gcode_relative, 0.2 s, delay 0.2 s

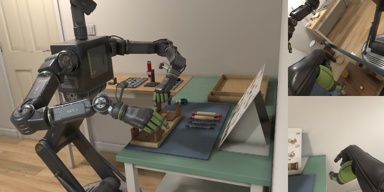R 562 -340 175, 55 46 -70, 82 -44 36, 19, tips 15 23 124, 16 71 126, 7 44 74, -10 40 66, -22 39 59. L 418 39 105, 1 0 -100, 44 90 0, 46, tips 15 -5 124, 15 -87 125, 6 -44 74, -10 -40 66, -22 -39 60. Base. Camera 927 -1214 608, -41 85 -31, 91 41 -9

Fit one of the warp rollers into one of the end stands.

T1 G91 G1 X0.0 Y0.0 Z0.0 A0.0 B0.0 C0.0 S18.9
T2 G91 G1 X21.0 Y10.3 Z2.8 A-0.9 B-3.7 C3.4 S20.6
T2 M100 (thumb) -0.1 -3.9 0.1
T2 M100 (index) 0.0 3.2 0.0
